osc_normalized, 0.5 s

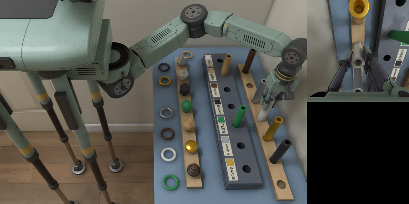R 795 -46 121, 0 0 -100, -100 0 0, 26. Base. Camera 356 -656 901, 1 62 -78, 100 -1 0

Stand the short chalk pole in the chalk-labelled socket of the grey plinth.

[-0.007, 0.009, 0.146, 0.000, 0.000, 0.000, 0.73, 0.000, 0.000, 0.000]
